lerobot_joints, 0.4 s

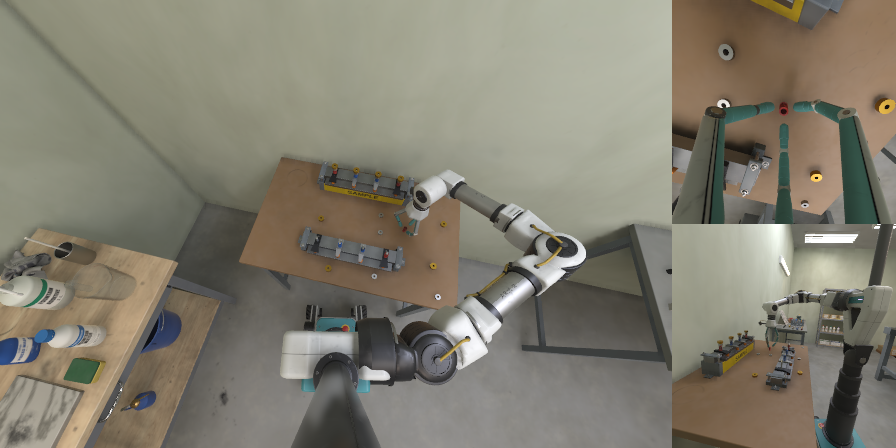R joints 106 61 -121 99 -86 71 -33, 494 -305 43, 0 0 -100, -37 -93 0, 34, tips 0 -23 199, 20 12 199, -20 12 199. Torso joints 372. Base. Camera 59 -9 1025, 41 1 -91, 2 -100 -1
{"j1.pos": 106.1, "j2.pos": 60.8, "j3.pos": -120.6, "j4.pos": 99.2, "j5.pos": -86.0, "j6.pos": 71.3, "j7.pos": -32.6, "grip.pos": 19, "thumb_x.pos": 0.0, "thumb_y.pos": -23.4, "thumb_z.pos": 199.2, "index_x.pos": 19.8, "index_y.pos": 11.6, "index_z.pos": 199.4, "middle_x.pos": -20.3, "middle_y.pos": 11.9, "middle_z.pos": 199.1, "t1.pos": 372.3, "forward.pos": 0.0, "left.pos": 0.0, "turn_left.pos": 0.0}

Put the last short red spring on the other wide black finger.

{"j1.pos": 104.0, "j2.pos": 60.2, "j3.pos": -120.9, "j4.pos": 98.6, "j5.pos": -87.1, "j6.pos": 69.3, "j7.pos": -32.3, "grip.pos": 11, "thumb_x.pos": 0.0, "thumb_y.pos": -17.1, "thumb_z.pos": 199.2, "index_x.pos": 12.8, "index_y.pos": 7.0, "index_z.pos": 199.3, "middle_x.pos": -15.1, "middle_y.pos": 8.8, "middle_z.pos": 199.1, "t1.pos": 372.3, "forward.pos": 0.0, "left.pos": 0.1, "turn_left.pos": 0.0}
